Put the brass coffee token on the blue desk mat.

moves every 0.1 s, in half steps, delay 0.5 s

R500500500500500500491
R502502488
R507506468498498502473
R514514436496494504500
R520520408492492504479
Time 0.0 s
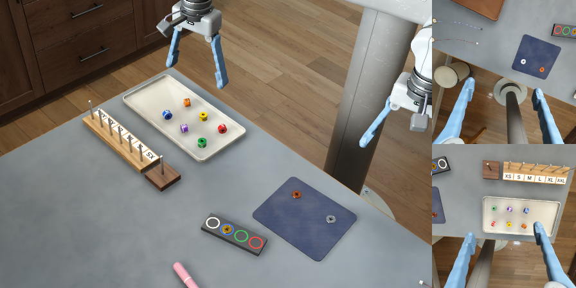C545 R492686492500600500416500553124e476635572 L591680423500600500415500553124e672631432

R525526387490490506500
R527528379490490506481
R527530375488490506500
R527532375488490506480
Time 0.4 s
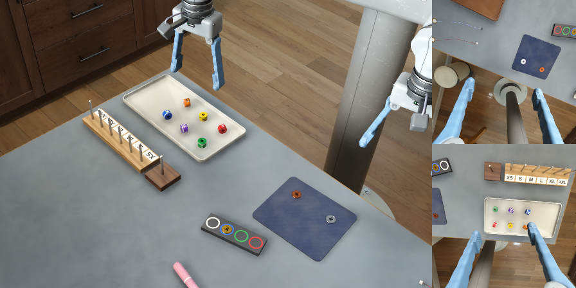C545 R493686489500600499415500553097e476635571 L591680423500600500415500553124e672631432

R527536375488490506500
R525538377488488508480
R525540377488488508500
R525544379488490508489
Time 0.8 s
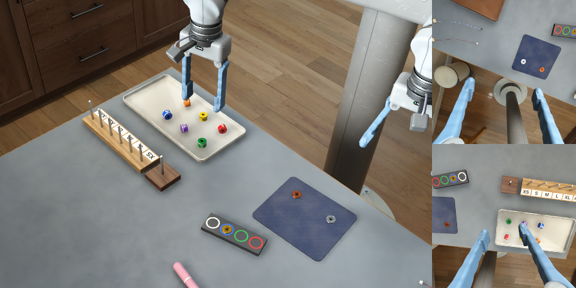C545 R497691471497600495412500548062e481639557 L591680423500600500415500553124e672631432

R527548379488490508500
R525554383486490508500
R525562387486490508500
R523570393486490508500
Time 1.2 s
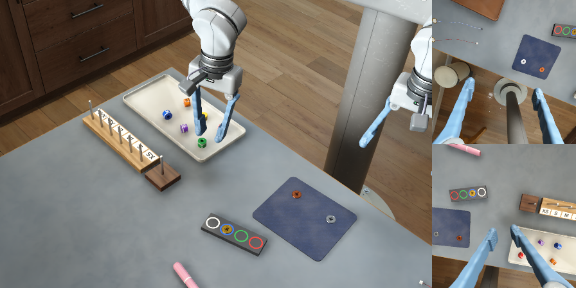C545 R501696450495599489410500543027e489644540 L591680423500600500415500553124e672631432

R520574406488490508500
R514578426488490508500
R509572450490492506500
R505562470492494506500
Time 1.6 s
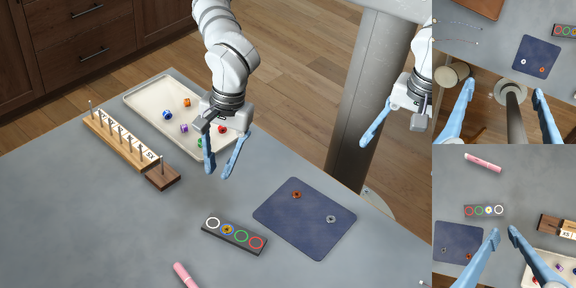C545 R506705430493598484407500538017e502648526 L591680423500600500415500553124e672631432

R500542484494496504500
hold
R498510496
hold
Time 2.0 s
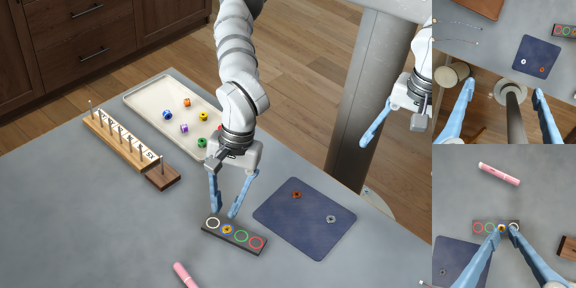C545 R509717416491597478405499532017e517651515 L591680423500600500415500553124e672631432

hold
hold
R498506502
R496512502
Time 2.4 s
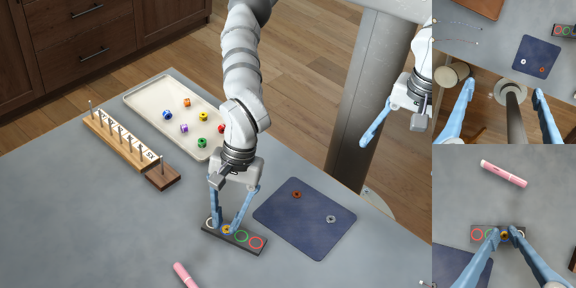C545 R509724413490596475405498530017e521654513 L591680423500600500415500553124e672631432

R498516502
R498516500
R500514500
R500514500
R500512500
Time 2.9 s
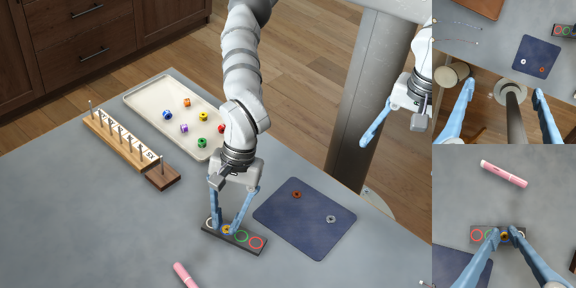C545 R509724413490596474405498530017e522654513 L591680423500600500415500553124e672631432

R500512500
R502510500
R504510500
R504510500
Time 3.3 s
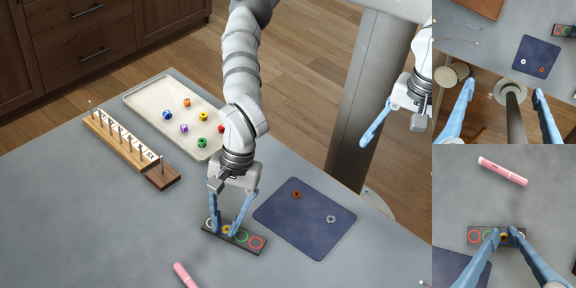C545 R509727413490596474405498530017e522655513 L591680423500600500415500553124e672631432

R504510500
R504512500
R504512500500500500497
hold
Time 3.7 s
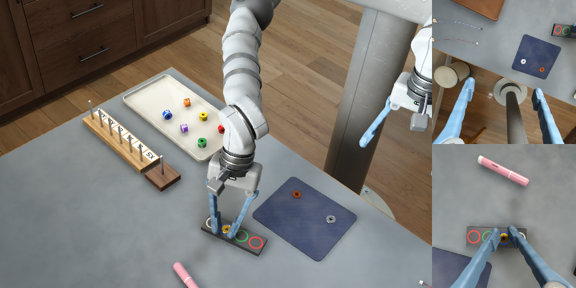C545 R509728413490596474405498530017e523656512 L591680423500600500415500553124e672631432

R504512500500500500493
R504510500
R506510500500500500496
R510510498
R508508500500500500494
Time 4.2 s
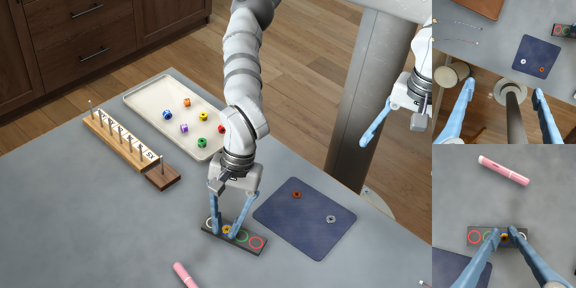C545 R509728413490596474405498530016e523656512 L591680423500600500415500553124e672631432

R508504500
R508502500
hold
hold
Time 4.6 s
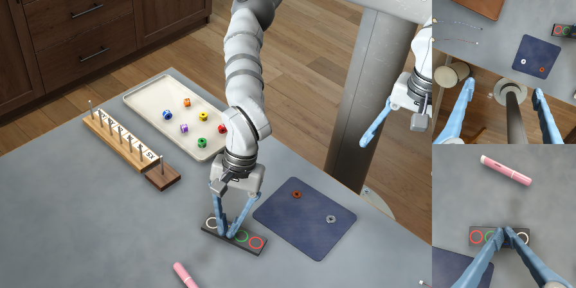C545 R510728412490596474405498530000e523656512 L591680423500600500415500553124e672631432

hold
R502494500
R502486500500500500518
R500478500500500496500
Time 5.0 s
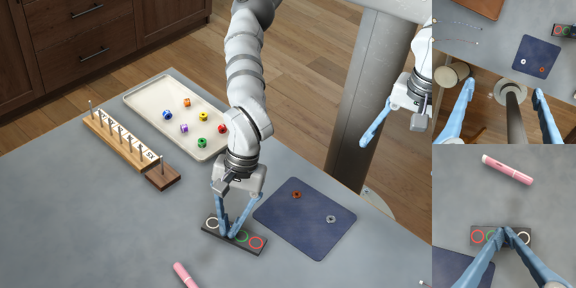C545 R511728412490596474405498530000e523656512 L591680423500600500415500553124e672631432

R498474500498500492500
R496480502498500492500
R494488502
hold
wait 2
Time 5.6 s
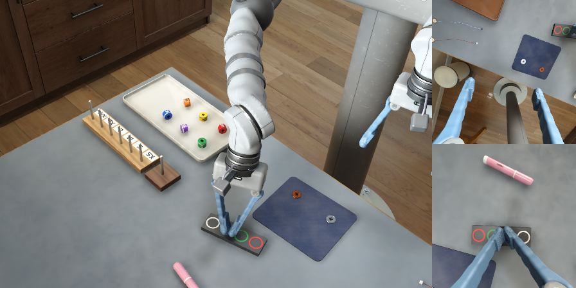C545 R512726412490596474405498530002e523656512 L591680423500600500415500553124e672631432

R500506500
R500512500
R500518500
R500518500
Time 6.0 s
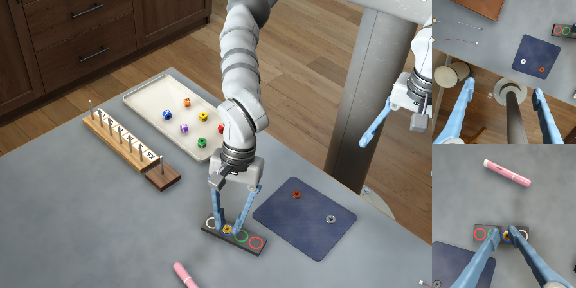C545 R511724413493596473405502530018e521655513 L591680423500600500415500553124e672631432

R500516500
R500514500
R500512500
R500510500
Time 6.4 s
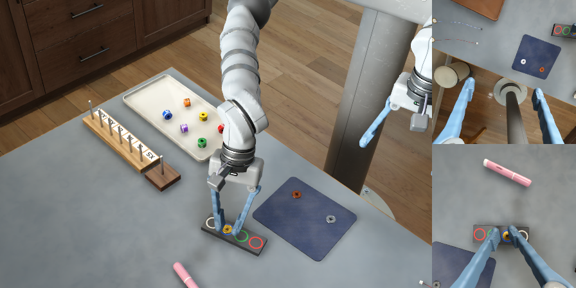C545 R511725413494596473405502530018e521655513 L591680423500600500415500553124e672631432

R496510502
R494510502
R494512504
R492512504
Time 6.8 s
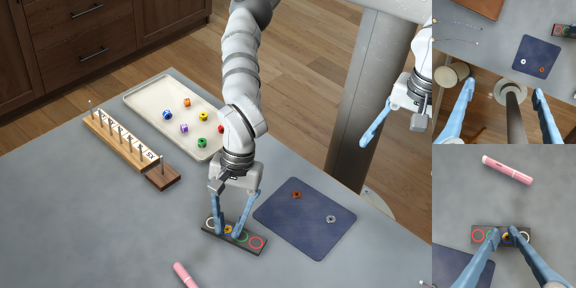C545 R511727412494596473405502530018e522656513 L591680423500600500415500553124e672631432

hold
R496512504500500500496
hold
R498512502500500500492
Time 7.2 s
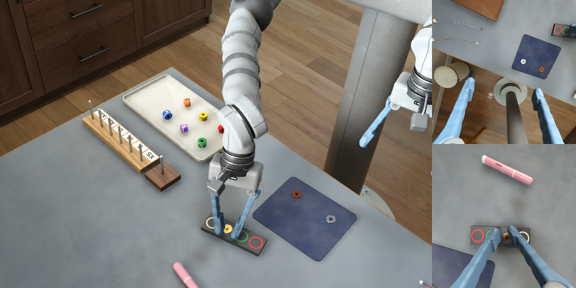C545 R511728412493596473405502530018e522656513 L591680423500600500415500553124e672631432

R494512504
R492514506500500498494
R490512506
R496512504
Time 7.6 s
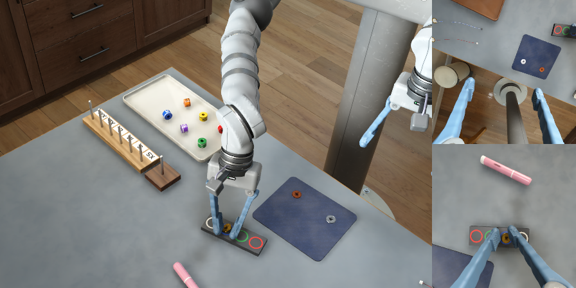C545 R510728413493596473405502530018e522656513 L591680423500600500415500553124e672631432

R494506504
R494504504
hold
hold
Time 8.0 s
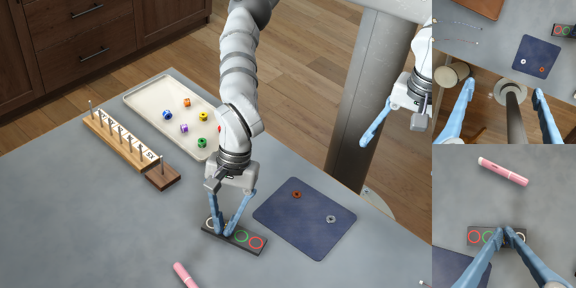C545 R509728413493596473405502530002e522656513 L591680423500600500415500553124e672631432

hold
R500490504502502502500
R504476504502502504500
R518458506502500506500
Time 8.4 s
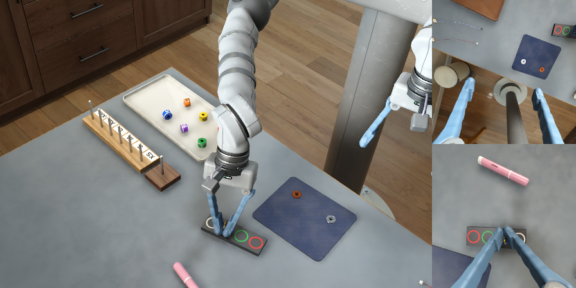C545 R508728413494596472405503530001e521656514 L591680423500600500415500553124e672631432

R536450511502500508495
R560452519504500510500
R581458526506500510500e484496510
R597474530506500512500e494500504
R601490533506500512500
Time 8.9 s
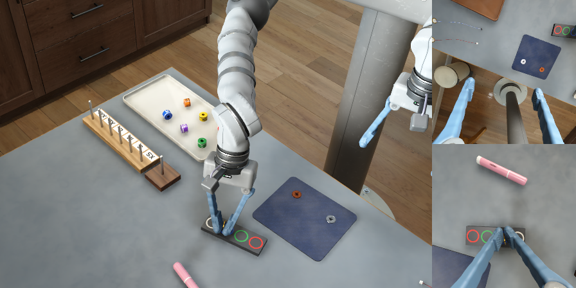C545 R508727414493596473405502531003e520656514 L591680423500600500415500553124e672631432

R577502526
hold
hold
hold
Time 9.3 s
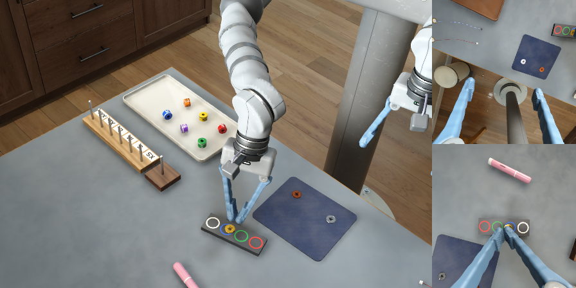C545 R517719416488596474405496531000e517656516 L591680423500600500415500553124e672631432

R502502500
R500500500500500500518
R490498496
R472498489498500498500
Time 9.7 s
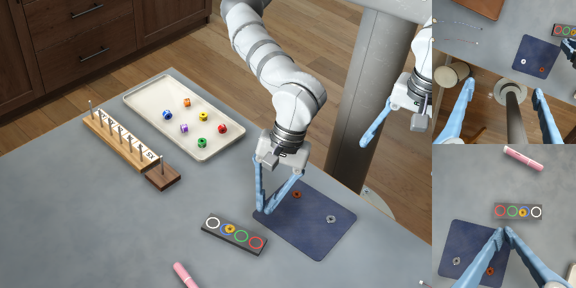C545 R530718421482595476405490530000e517657516 L591680423500600500415500553124e672631432

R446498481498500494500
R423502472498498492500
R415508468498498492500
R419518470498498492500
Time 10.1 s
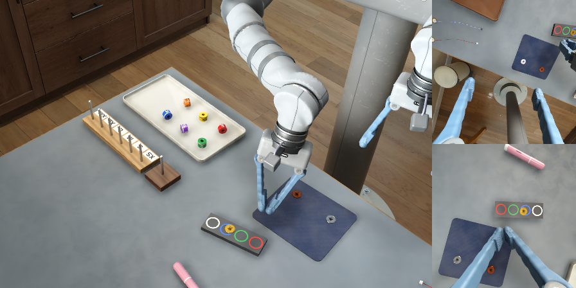C545 R530718421483596476405490530000e518657516 L591680423500600500415500553124e672631432

R439526476
R460532483496500496500
R478528489
hold
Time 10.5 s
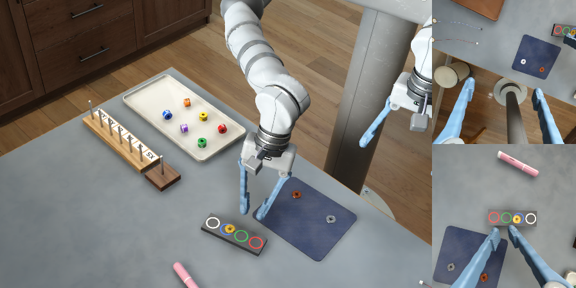C545 R521718417486596476405493530018e517656516 L591680423500600500415500553124e672631432

hold
hold
R500502500500500500500
R498508500
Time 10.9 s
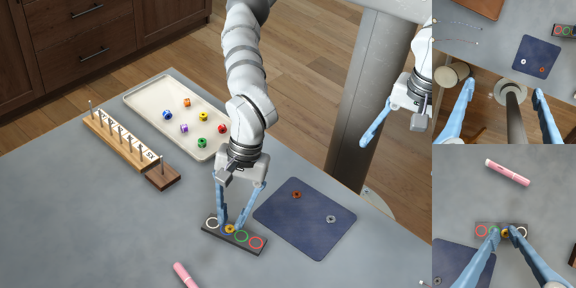C545 R512722414490596475405497530018e520654513 L591680423500600500415500553124e672631432

R498514502
R498516502
R498516500
R500516500
R500514500
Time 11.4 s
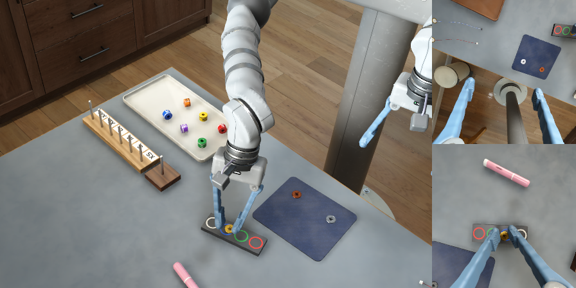C545 R511724413490596474405498530018e521655513 L591680423500600500415500553124e672631432

R500512500
R500510500
R500510500
R502510500
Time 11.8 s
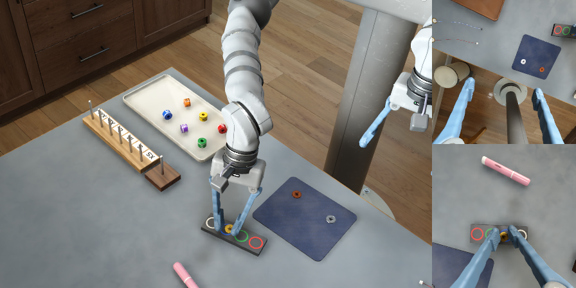C545 R510726413490596474405498530018e522656513 L591680423500600500415500553124e672631432

R502510500
R502510500
hold
R502510500500500500496
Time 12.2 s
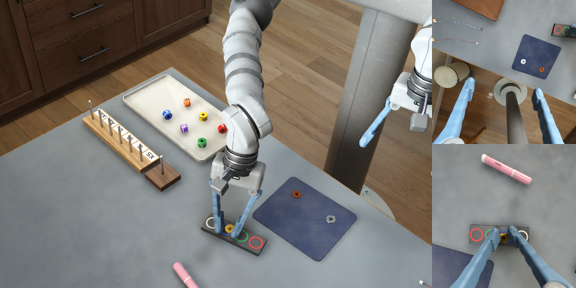C545 R511727413490596474404498530018e522656513 L591680423500600500415500553124e672631432

hold
R502510500500500500492
R504510500
R508510498500500502491
R508510498500500502496
R510508498
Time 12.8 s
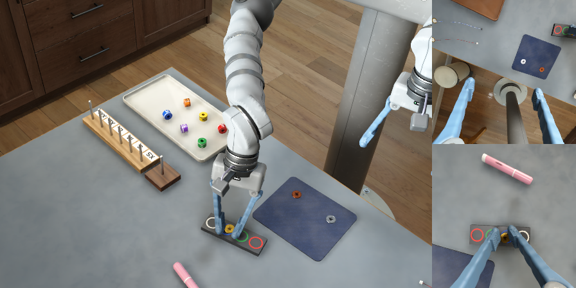C545 R511728413490596474405498530018e523656513 L591680423500600500415500553124e672631432

R508506500
R508504500
hold
R504502500500500498495
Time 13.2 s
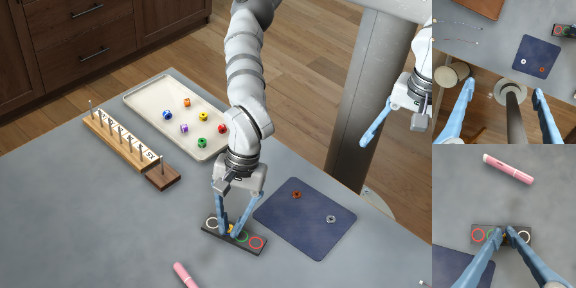C545 R512728413490596474404498530003e523656513 L591680423500600500415500553124e672631432

hold
hold
hold
R500494498500500500518
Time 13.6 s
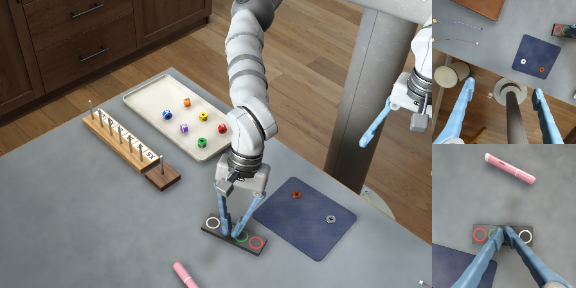C545 R513728413489596474405497530002e523657513 L591680423500600500415500553124e672631432

R500486500
R498482500500500496500
R496484504498500492500
R496494502
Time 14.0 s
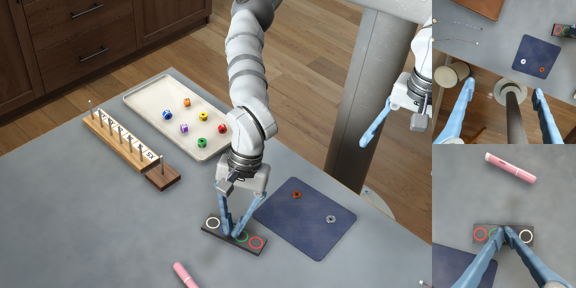C545 R513728413490596474405498530000e523657513 L591680423500600500415500553124e672631432

R498502502
R498508500
R498510500
R500512500
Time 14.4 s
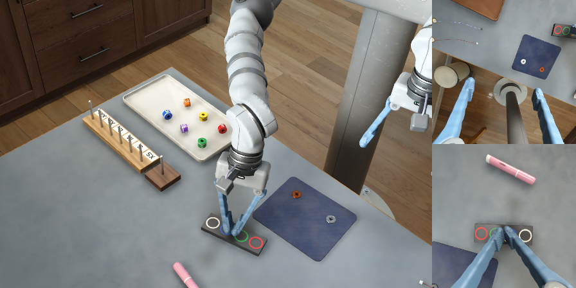C545 R513726413491596474404499530002e523656513 L591680423500600500415500553124e672631432

R500512500
R500512500
R500510500
R498512502
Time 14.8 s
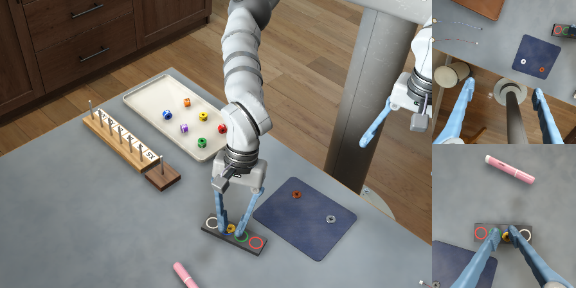C545 R512726413493596473404502530018e522656513 L591680423500600500415500553124e672631432

R494512502
hold
R492512504500500498500
hold
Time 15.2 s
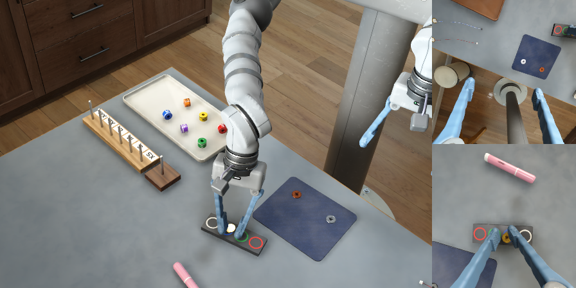C545 R512728413493596473405502530018e522657513 L591680423500600500415500553124e672631432

hold
hold
hold
R498512502500500500495
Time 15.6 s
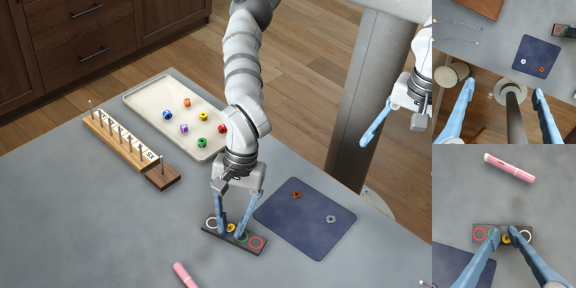C545 R512728413493596473404501530018e522657513 L591680423500600500415500553124e672631432

hold
hold
hold
R498510502500500500496
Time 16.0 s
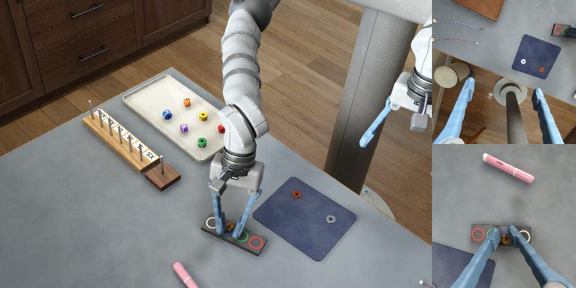C545 R511728413494596473404502529018e522657513 L591680423500600500415500553124e672631432

R496510504
R494510504500500500497
R492508506
R492506504
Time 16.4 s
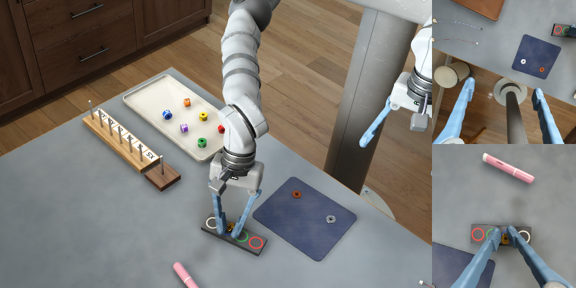C545 R511728413494596473404502529013e522657513 L591680423500600500415500553124e672631432

R490502504
R492502504
hold
hold
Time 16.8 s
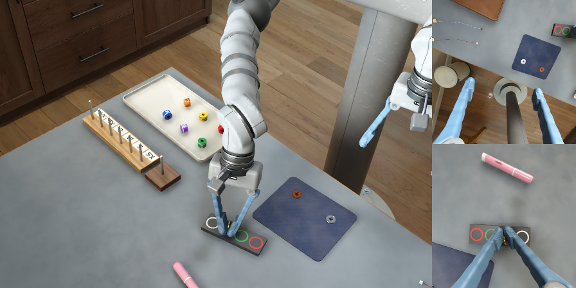C545 R511728413494596473404502529001e522657514 L591680423500600500415500553124e672631432

hold
hold
R502488500
R506474502502500502500
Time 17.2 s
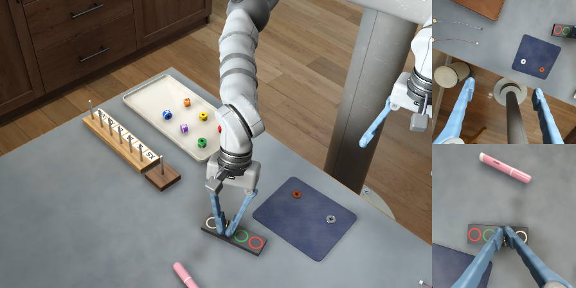C545 R510728414494596473404502529001e521658514 L591680423500600500415500553124e672631432

R518458504502500506500
R534450511502500508500e478486507
R556450517504500510500
R575458526504500510500
R593474530506500512500
R599492532506500512500
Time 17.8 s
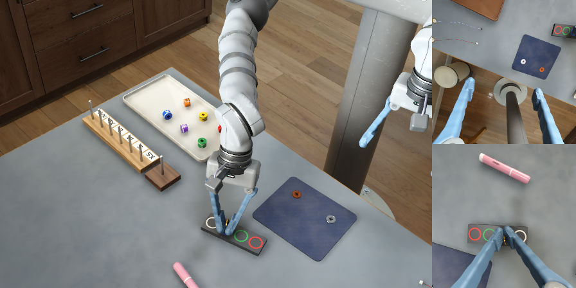C545 R510727414493596473404502529001e520657515 L591680423500600500415500553124e672631432

R601514533506500512500
R595532530506500512500
R575546524504500510500
R556552517504500508500
